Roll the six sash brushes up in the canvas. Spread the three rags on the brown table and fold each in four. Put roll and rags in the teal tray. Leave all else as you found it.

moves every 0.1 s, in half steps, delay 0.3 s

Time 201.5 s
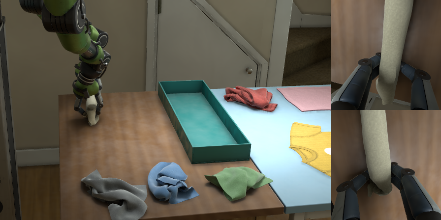C524 R440695680524593527595472511013t500467645i512499647m488495644e431587598 L435695715531593480405529488000t500521643i512505645m488507642e398590667

hold
hold
hold
hold
hold
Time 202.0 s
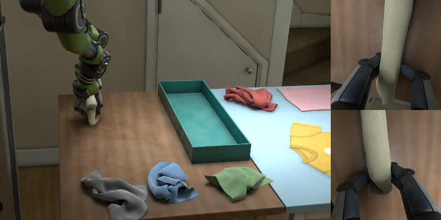C524 R440695680524593527595473511013t500467645i512499647m488495644e431587598 L435695715531593480405529488000t500521643i512505645m488507642e398590667

Rt500504499m500500501
Rt500505499i500495497m500499500
Rt500506499
Rt500507499i500494497m500498499
Rt500508499i500494497m500497499
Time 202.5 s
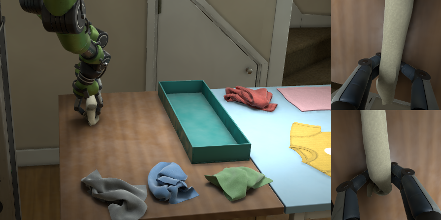C524 R439695680524593527595473511013t500467645i512499646m488496644e431587598 L435695715531593480405529488000t500521643i512505645m488507642e398590667

Ri500493497
Rt500508498i500493496
hold
hold
hold
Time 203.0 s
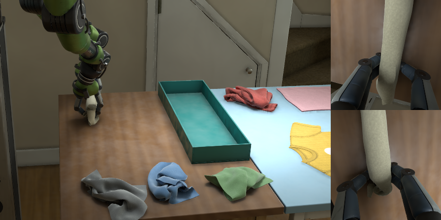C524 R440695680524593527595472511012t500468645i512499646m488496644e431587598 L435695715531593480405529488000t500521643i512505645m488507642e398590667

hold
hold
hold
hold
hold
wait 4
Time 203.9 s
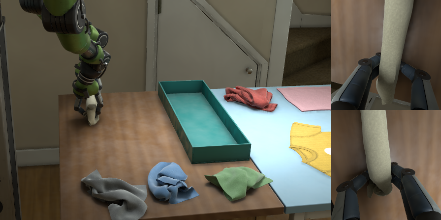C524 R440695680524593527595472511012t500468644i512499646m488496644e431587598 L435695715531593480405529488000t500521643i512505645m488507642e398590667

R499502498499500503500 L497500499499500503500i500503498
R496504497500500504500t500504499i500502499m500505501 L495502498500500504500t500501500i500494500m500492503
R494504497499500507500t500495501i500524503m500527505 L492502498499500507500t500512502i500473504m500477506
R492504498t500488501i500534502m500540504 L492502498t500522502i500459503m500456505
R494504497499500507500t500486501i500536500m500544502 L494502497498500505500t500521501i500460500m500454502
